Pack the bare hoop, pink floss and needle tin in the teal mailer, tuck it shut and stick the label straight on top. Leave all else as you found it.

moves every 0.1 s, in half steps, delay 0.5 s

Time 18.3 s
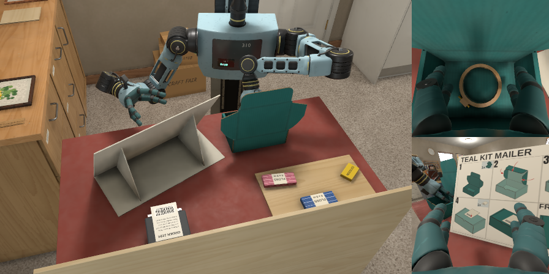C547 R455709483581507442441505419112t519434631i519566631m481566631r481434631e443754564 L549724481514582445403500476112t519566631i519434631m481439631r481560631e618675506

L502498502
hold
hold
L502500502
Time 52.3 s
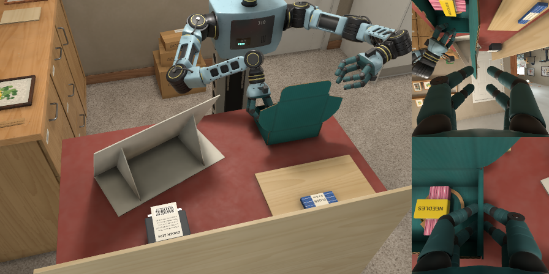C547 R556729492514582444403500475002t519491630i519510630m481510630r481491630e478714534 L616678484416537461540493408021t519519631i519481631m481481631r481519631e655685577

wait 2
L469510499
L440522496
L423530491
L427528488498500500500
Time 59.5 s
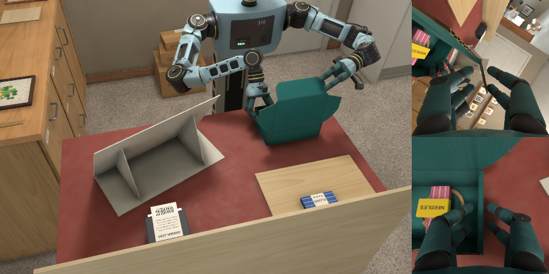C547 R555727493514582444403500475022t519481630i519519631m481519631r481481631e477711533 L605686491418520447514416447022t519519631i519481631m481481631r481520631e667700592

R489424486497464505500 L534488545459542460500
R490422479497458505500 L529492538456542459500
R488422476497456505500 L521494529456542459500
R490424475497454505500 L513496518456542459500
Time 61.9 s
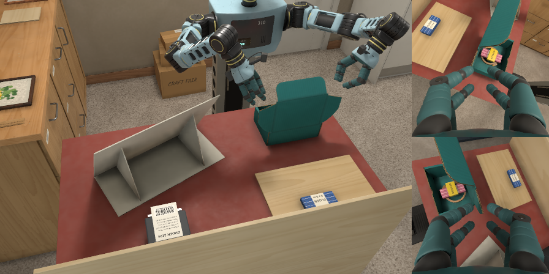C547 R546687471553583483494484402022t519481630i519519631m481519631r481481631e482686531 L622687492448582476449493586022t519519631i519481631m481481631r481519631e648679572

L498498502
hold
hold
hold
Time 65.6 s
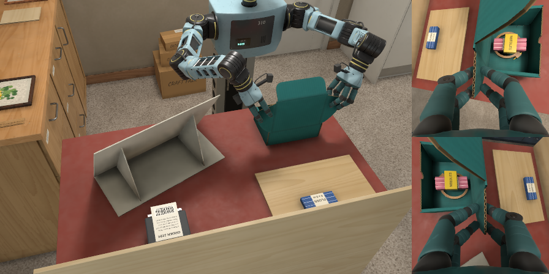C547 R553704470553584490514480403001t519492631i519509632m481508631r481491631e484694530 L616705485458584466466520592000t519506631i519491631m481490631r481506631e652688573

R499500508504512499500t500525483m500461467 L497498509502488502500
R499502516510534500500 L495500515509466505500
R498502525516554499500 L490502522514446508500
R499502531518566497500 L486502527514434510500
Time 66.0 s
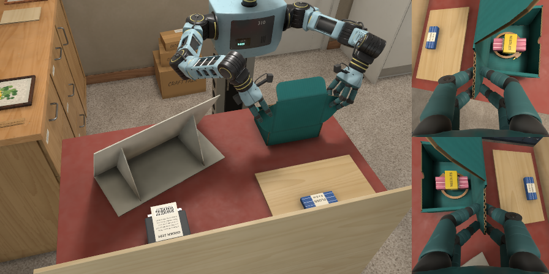C547 R553704470553584490514480403000t519494629i519507631m481506630r481494630e484694530 L616705485458584467466519592000t519504630i519492631m481491630r481504630e652688573

R501502530519570495500 L482502527514430512500
R505502530519572493500e487520504 L480502526513430516500
R509502529518570489500e489518504 L477502522511430518500e515494516
R511502529518570487500 L477502520510428521500
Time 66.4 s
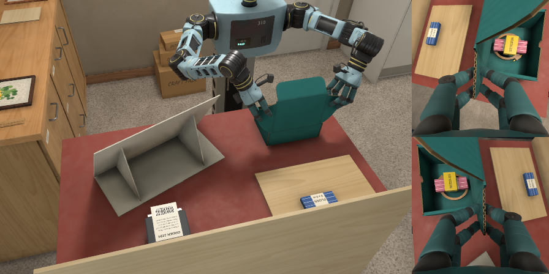C547 R553705471551585486499485401000t519494629i519506630m481506630r481494630e481695530 L615705486462585464452515586000t519505630i519493630m481491630r481504630e654689575

R515504528515570483500 L474502517506428521500
R517504528515570479500i500463469r500537469 L472502515502430524500i500538469
R519504525512570478500 L472504513500430524500
R522504523510570474500 L469504511496430525500
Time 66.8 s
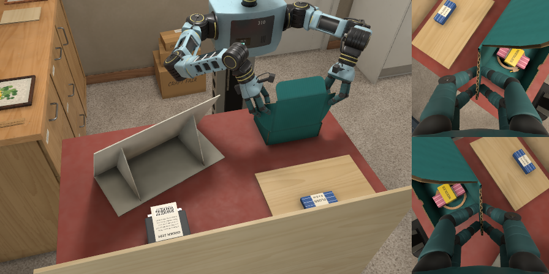C547 R553705476546585475459495409000t519493629i519505630m481506630r481494630e477697531 L613705490472585456421505561000t519505630i519493630m481492630r481504630e657689578

R524504520507570472500 L469504507492430526500
R525504518503570471500 L468504505488432526500
R520508519493556473500i500464471m500462469r500538468 L473508509481444521500i500537470m500537470
R508514525478534477500 L481514518469468511500
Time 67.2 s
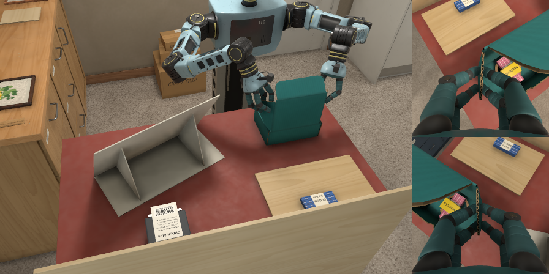C547 R556705480542583463427507432000t519493630i519505630m481506630r481494630e476699532 L609705493481583448403493524000t518506630i519494630m481492630r481504630e659688580

R497520531464512482500 L487520529462488501500
R492524534457498487500 L490526534456502491500
R489528532454490490500 L494530534455510487500
R489530530454486492500 L496532533455514484500
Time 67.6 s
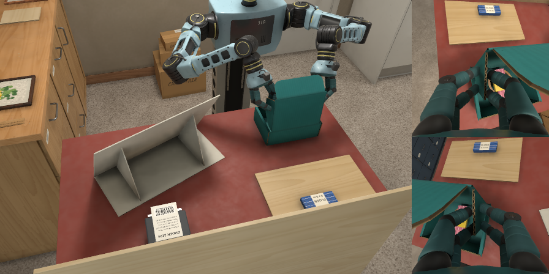C547 R559706482536578449408520466000t519492630i519505629m481505630r481493630e477701532 L604706494493578438403480487000t518506630i519494630m481493629r481505631e659688580

R489532528452482494500t500527482i500465472m500463469r500539467 L497534531454518482500
R488534526453480496500 L499536529456520479500
R490528522459482499500 L500530524464518482500
R495518515 L499520516478512488500i500536471m500536471r500461465
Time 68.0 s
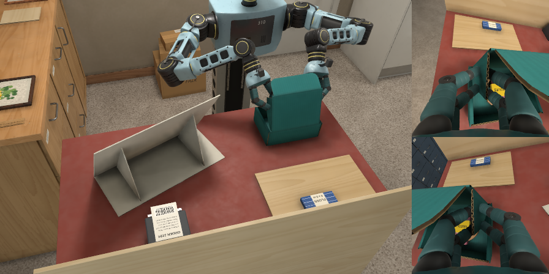C547 R559709487540561432409520465000t518492630i519504629m481505630r481493631e468707536 L603709498497562421403480488000t518506630i519494629m481493629r481505631e664693586

hold
R501502504
R500500502500498500500
hold
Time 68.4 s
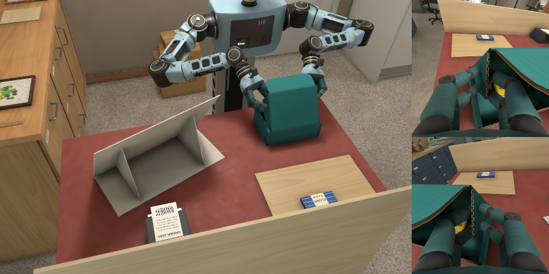C547 R557714491548540422413510452000t518492630i519504629m481505630r481493631e457713543 L603714502495541409401490501000t519506630i519494629m481493629r481505631e669699594

hold
Rt500522487i500472481m500471479r500532476
Rt500508497i500490495m500489495r500512494
Rt500499500i500501500m500501500r500499500 Lt500472481i500536472m500535473r500460464
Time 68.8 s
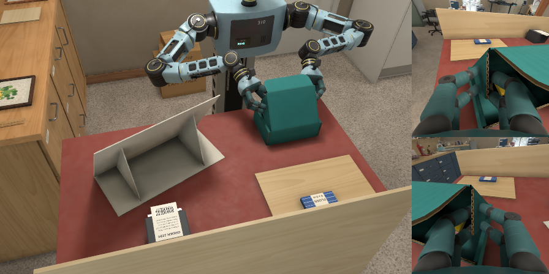C547 R556715491550537421414508449000t518492630i519505629m481505630r481493631e455714544 L603715503494537407400492504000t519506630i519494629m481493629r481505631e670700596

Rt500497500i500503500m500503500r500497500
Rt500495500i500504500m500505500r500496500
Rt500490500i500512500m500511500r500489499
Rt500492501i500514501m500513501r500491500
Ri500509501m500508501
Rt500499500
hold
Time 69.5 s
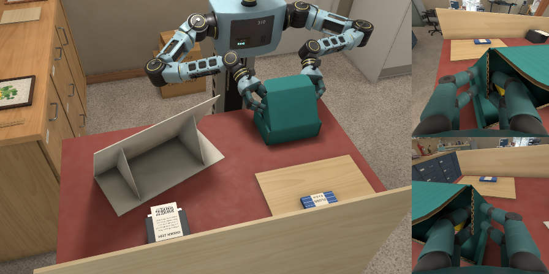C547 R556715492550537422414508449002t518489630i519508630m481508630r481490631e455714544 L603715503494537407400492504000t519506630i519494629m481493629r481505631e670700596

R499500506
R493502530
R485506555500498500500 Li500536473r500460463
R477506569501482508500
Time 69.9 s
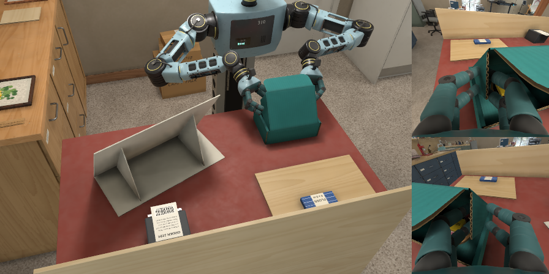C547 R556715491550537422414508449022t518481631i519519631m481519631r481481631e455714544 L602715503493537407400492504000t519506630i519494629m481493629r481505631e670700596

R470502562503466520500
R450490539513458530500
R432470518522462533500
R442432514529482529500
R467398520533504527500
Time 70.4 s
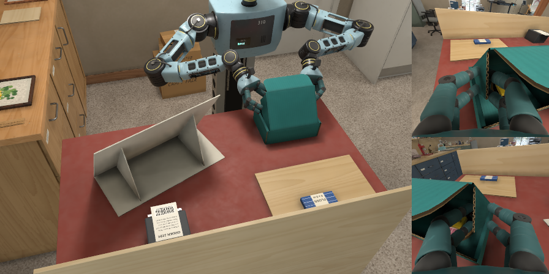C547 R555716497551537422415508448022t518481631i519519631m481519631r481481631e452713547 L602715503493537407400492504000t519506630i519494629m481493629r481505631e670700596

R495376531533520527500
R519374539533528525500
R548396544528536522500
R581426545521542517500e655404420
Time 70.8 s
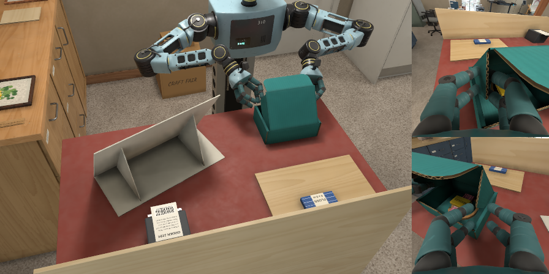C547 R547714503558551437427500432022t518481631i519520631m481519631r481481631e442703554 L602715503493537407400492504000t519506630i519494629m481493629r481505631e670700596

R611460544516546511500e661386448 Lm500535474r500459462
R629484541510548508500e660376476
R621506532507544505500e638390498
R603520521505536503500e614412513
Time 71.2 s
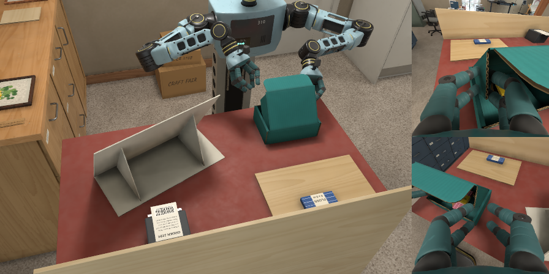C547 R546696507544569443420502440022t518481631i519519631m481519631r481481631e457692540 L602715503493537407400492504000t519506630i519494629m481493629r481505631e670700596

R570538504502524500500e575456509
R543548492
R519540491
R507522493
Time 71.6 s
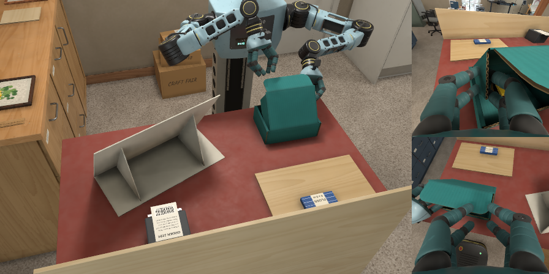C547 R563690514524578442407501463022t518481631i519519631m481519631r481481631e484674533 L602715503493537407400492504000t519506630i519494629m481493629r481505631e670700596

R500508498
Li500535474r500459461
hold
hold
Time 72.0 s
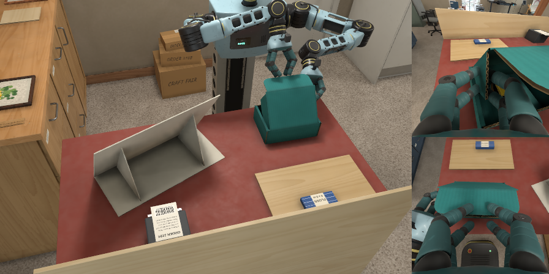C547 R575696515515579440403500476022t518481631i519520631m481519631r481481631e493669534 L603715503493537407400492504000t519506630i519494629m481493629r481505631e670700596

hold
hold
R498500498i500499500
Ri500499501
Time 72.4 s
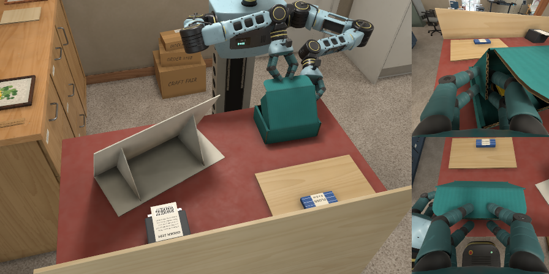C547 R575698514515579440403500476022t518481631i519519631m481519631r481481631e493669534 L603715503493537407400492504000t519506630i519494629m481493629r481505631e670700596

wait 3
Lt500478486i500528482m500528482r500466472
Ri500501500 Lt500492496i500510495m500510495r500487493
Lt500501500i500499500m500499500r500501500
Lt500503500i500497500m500497500r500503500
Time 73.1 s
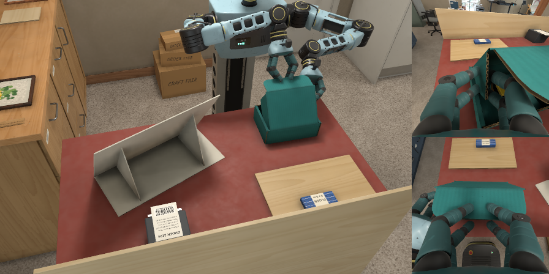C547 R575698514515579440403501476021t518481631i519518631m481519631r481481631e493669534 L603715503493537407400492504000t519506630i519494629m481493629r481505631e670700596

Lt500504500i500495500m500495500r500504500
Lt500510500i500488501m500488501r500513499
Ri500501500 Lt500510500i500489501r500513499
Lt500507500i500493501m500494501r500509499
Lr500503500
hold
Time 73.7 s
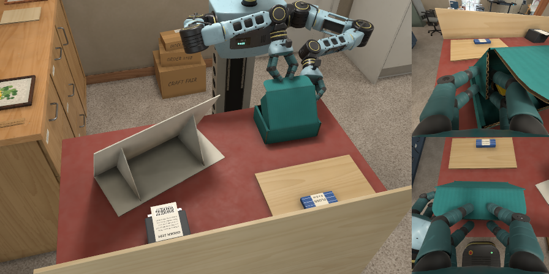C547 R575698514515579440403501476021t518481631i519519631m481519631r481481631e493669534 L603716503493537407400492504003t519510631i519491630m481490629r481509632e670700596

L497498507
L493500528
Ri500501500 L487504553500504498500
L487504565505516493500
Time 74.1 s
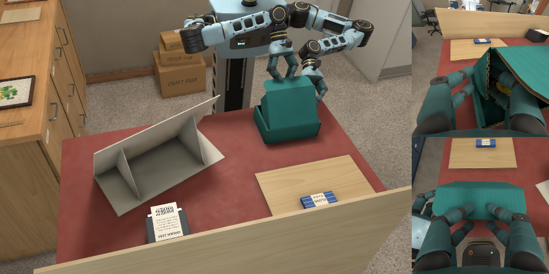C547 R575698514515579440403501476021t518481631i519519631m481519631r481481631e493669534 L603716503493537407400492504022t519519631i519481631m481481631r481520631e670700596

L495504562510530488500
L511502551516542489500
Ri500501500 L530498542523548492500
L554492533531548501500
L571482524532544509500
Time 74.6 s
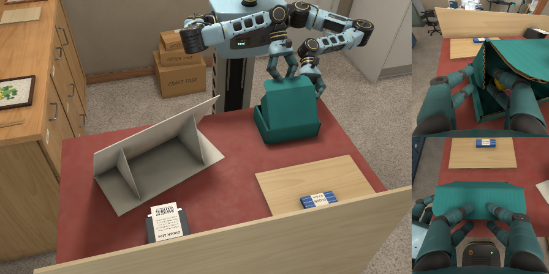C547 R575698514515579440403501476021t518481631i519519631m481519631r481481631e493669534 L601716509491537408400493507022t519519631i519481631m481481631r481520631e671700599

L557478514524530510500
L532480507512518508500
hold
hold
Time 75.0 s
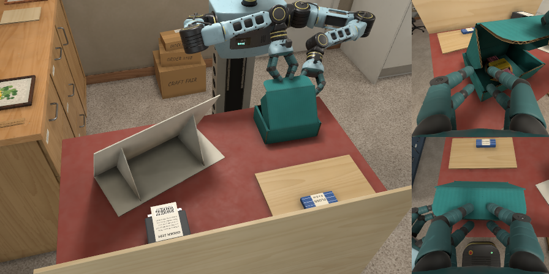C547 R575698514515579440403501476022t518481631i519519631m481519631r481481631e493669534 L605717517472550418405497530022t519520631i519481631m481481631r481520631e676695614

hold
hold
L509484458521492502500e492486443
L519468413542486507500e478470386
